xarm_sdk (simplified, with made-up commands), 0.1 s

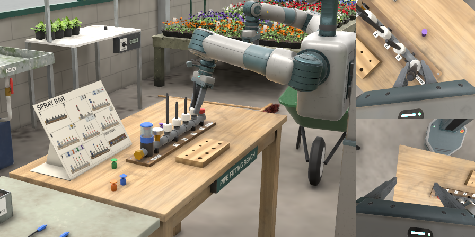R 472 -380 270, 0 0 -100, 0 100 0, 128. L 635 -103 99, 19 23 -95, 77 -64 0, 37. Base. Camera -354 2110 842, 41 -86 -31, -90 -44 0
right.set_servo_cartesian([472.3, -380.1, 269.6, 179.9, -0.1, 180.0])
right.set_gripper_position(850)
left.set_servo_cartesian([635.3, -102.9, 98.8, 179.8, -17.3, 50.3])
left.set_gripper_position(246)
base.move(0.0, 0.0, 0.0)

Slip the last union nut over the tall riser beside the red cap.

right.set_servo_cartesian([472.8, -380.3, 269.3, 180.0, -0.1, 180.0])
left.set_servo_cartesian([634.4, -102.4, 95.7, 179.9, -17.2, 13.3])
left.set_gripper_position(179)
base.move(-0.1, 0.0, 0.0)
